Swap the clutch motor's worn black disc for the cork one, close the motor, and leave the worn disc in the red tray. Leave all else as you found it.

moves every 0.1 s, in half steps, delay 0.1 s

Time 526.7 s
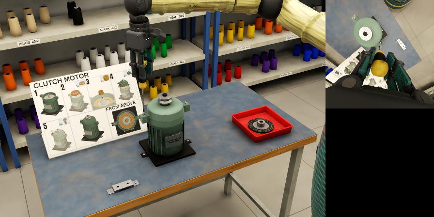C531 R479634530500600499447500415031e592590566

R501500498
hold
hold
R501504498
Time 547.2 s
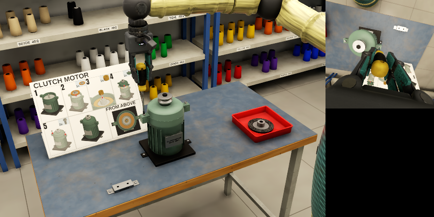C531 R478635528500600500401500487031e591589565

R492506503500608500500
R494506504500608500500
R494506504500608500500
R496506505500608500500e502486496
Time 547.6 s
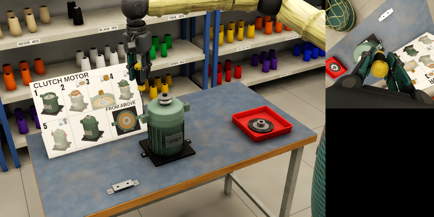C531 R477635529500600499421500562031e591584563

R497506507500608500500
R499506508500608500500
R499506506503608499500
R502504505503608499500
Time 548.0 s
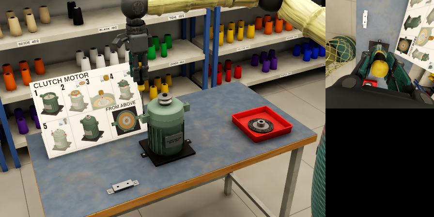C531 R476635530500600499500501600031e591580562

R501504507501608498500e504480495
R504504506500608500500
R505504504503608499500
R505504502503608499500
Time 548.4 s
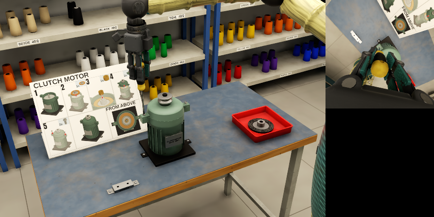C531 R477636531499600499572501569031e593575561

R506504501501608498500
R508504501501608498500
R508504501501608498500e505474489
R507504499501608498500
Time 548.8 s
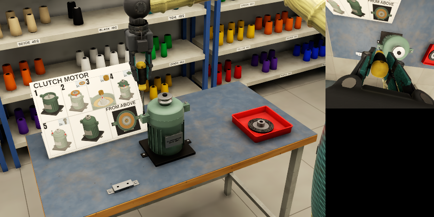C531 R479636531499600500600501498032e595568559

R498500499500496500500
hold
hold
hold
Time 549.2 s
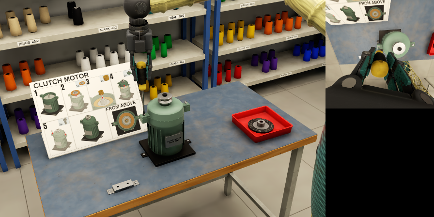C531 R478636532500600499600500508031e594568559

hold
R500500500502504501500
R500496500500508500500
R500484500499498502500
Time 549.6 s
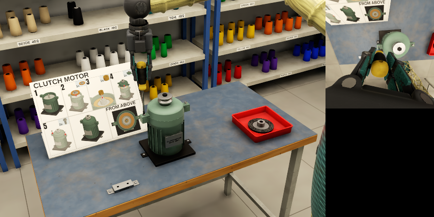C531 R478636531500600500600500506031e595568559

R500470500499480502500
R501460498502458501500
R501456498503440499500
R499448497501420498500
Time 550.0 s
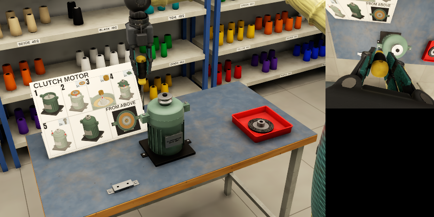C531 R478626531499600500591501541031e595567558

R500442500501406498500
R507442503502400501500
R518452504502398501500
R536470512501398498500
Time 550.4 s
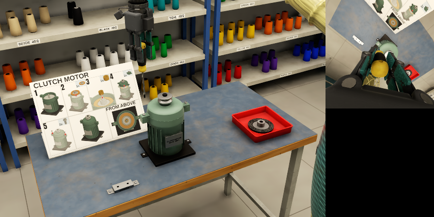C531 R480616532499600501547500588031e597567559

R551488519501398498500e540526538
R558498522498396499500
R561500525499396497500
R562498524501398498500
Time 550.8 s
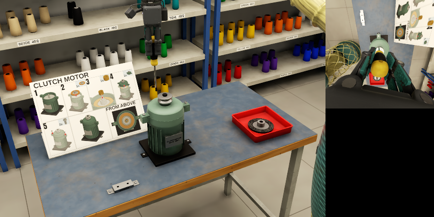C531 R494615538499600501463499593031e607572568

R561500521501398498500
R561500521501398498500e550532534
R562500524501398498500
R562500524501396498500
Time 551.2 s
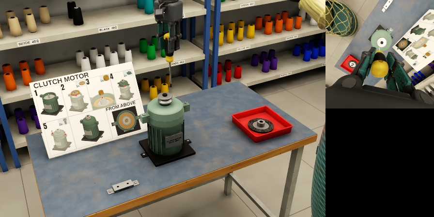C531 R507615543498600501409498541031e619579576

R561500521501396498500
R553506520501398498500e544534524
R543518517501398498500e534542522
R525538512502398496500
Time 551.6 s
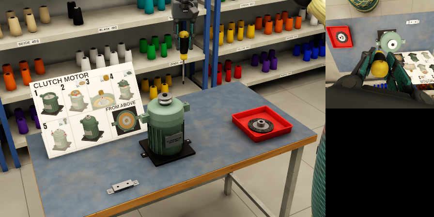C531 R517616546498600501403498475031e629586581

R510552502502402496500
R501550498501414498500e507506503
R499544497500430500500e508500501
R500536500500456500500
